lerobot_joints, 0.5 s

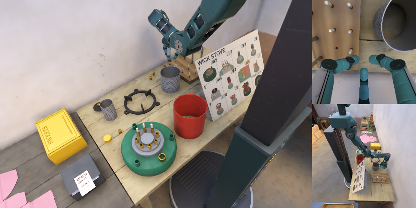R joints 9 30 72 -40 -110 -84, 507 -136 126, 0 1 -100, 46 89 1, 23, tips 0 -20 153, 18 10 153, -17 10 152. Torso joints 782. Base. Camera -197 460 707, 58 -37 -72, -61 -79 -9
{"j1.pos": 9.2, "j2.pos": 30.1, "j3.pos": 71.5, "j4.pos": -40.3, "j5.pos": -110.5, "j6.pos": -83.7, "grip.pos": 16, "thumb_x.pos": 0.0, "thumb_y.pos": -19.8, "thumb_z.pos": 152.5, "index_x.pos": 17.6, "index_y.pos": 10.2, "index_z.pos": 152.5, "middle_x.pos": -17.2, "middle_y.pos": 9.9, "middle_z.pos": 152.5, "t1.pos": 782.2, "forward.pos": 0.0, "left.pos": 0.0, "turn_left.pos": 0.0}

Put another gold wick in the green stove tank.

{"j1.pos": 21.7, "j2.pos": 30.7, "j3.pos": 63.7, "j4.pos": -37.6, "j5.pos": -111.4, "j6.pos": -70.6, "grip.pos": 16, "thumb_x.pos": 0.0, "thumb_y.pos": -19.7, "thumb_z.pos": 152.6, "index_x.pos": 17.3, "index_y.pos": 10.4, "index_z.pos": 152.6, "middle_x.pos": -16.9, "middle_y.pos": 9.9, "middle_z.pos": 152.5, "t1.pos": 782.2, "forward.pos": -0.2, "left.pos": 0.0, "turn_left.pos": 0.0}
